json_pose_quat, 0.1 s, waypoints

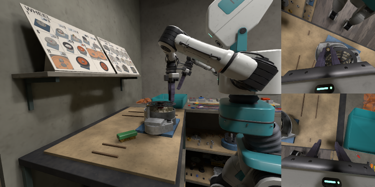R 428 -320 1064, 38 5 -93, 14 -99 0, 60. L 406 -34 1012, 0 0 -100, -65 76 0, 19. Base. Camera 154 806 1153, 50 -86 -11, -87 -50 -3
{"right": {"position": [0.428, -0.320, 1.064], "rotation": [0.013, -0.979, -0.067, -0.193], "gripper": 0.060}, "left": {"position": [0.406, -0.034, 1.012], "rotation": [0.000, 0.346, -0.938, 0.002], "gripper": 0.019}, "base": [0.000, 0.000, 0.000]}

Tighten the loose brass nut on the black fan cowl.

{"right": {"position": [0.428, -0.320, 1.065], "rotation": [0.012, -0.980, -0.060, -0.190]}, "left": {"position": [0.406, -0.033, 1.011], "rotation": [0.000, 0.467, -0.884, 0.002], "gripper": 0.000}}
